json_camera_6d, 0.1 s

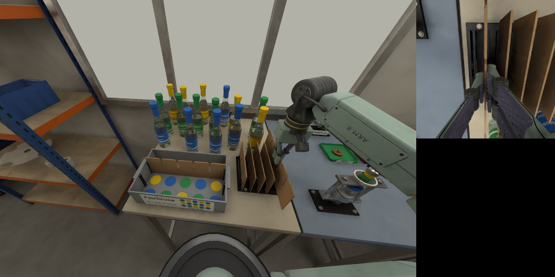R 256 68 505, 0 74 68, -99 -7 8, 2. Base. Head 6 42. Camera 506, 0 -74 -67
{"arm": {"position": [0.256, 0.068, 0.505], "rotation": [-0.104, 0.673, -0.732, -0.995, -0.068, 0.078], "gripper": 0.002}, "base": [0.000, 0.000, 0.000], "head": [0.106, 0.735]}

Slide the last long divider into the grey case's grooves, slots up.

{"arm": {"position": [0.256, 0.034, 0.474], "rotation": [-0.104, 0.667, -0.738, -0.995, -0.067, 0.079], "gripper": 0.000}, "base": [0.000, 0.000, 0.000], "head": [0.104, 0.734]}
